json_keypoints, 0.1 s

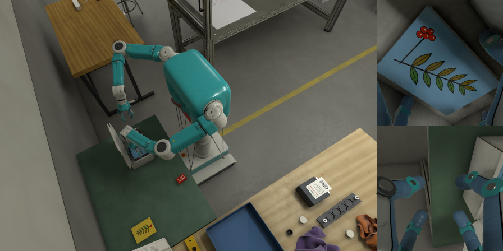R 448 -201 117, 16 20 -97, 68 69 26, 50, tips 0 -31 123, 32 0 123, 0 32 123, -31 0 123. L 486 6 26, 1 0 -100, -100 1 -1, 107, tips 0 61 121, 88 0 114, 0 -60 125, -89 0 114. Base. Camera 404 814 1396, -18 -48 -86, -87 49 -9
{"right": {"points": [428.0, -224.9, 233.3, 424.0, -224.8, 108.3, 471.3, -176.5, 126.5], "thumb": [0.0, -31.3, 122.8], "index": [31.6, 0.0, 123.4], "middle": [0.0, 32.2, 123.2], "ring": [-31.3, 0.0, 122.7]}, "left": {"points": [484.9, 6.0, 146.3, 422.0, 7.0, 25.8, 549.5, 5.8, 26.7], "thumb": [0.0, 60.5, 121.5], "index": [88.3, 0.0, 113.9], "middle": [0.0, -60.4, 124.6], "ring": [-88.9, 0.0, 114.0]}, "base": [0.0, 0.0, 0.000]}

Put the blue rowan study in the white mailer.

{"right": {"points": [427.7, -224.9, 233.3, 423.7, -224.9, 108.4, 471.1, -176.5, 126.6], "thumb": [0.0, -30.7, 122.9], "index": [31.5, 0.0, 123.5], "middle": [0.0, 32.1, 123.1], "ring": [-30.8, 0.0, 122.7]}, "left": {"points": [484.8, 6.1, 146.7, 418.4, 7.1, 26.2, 553.0, 5.8, 27.2], "thumb": [0.0, 64.4, 122.0], "index": [88.4, 0.0, 113.9], "middle": [0.0, -62.3, 124.8], "ring": [-89.2, 0.0, 114.1]}}
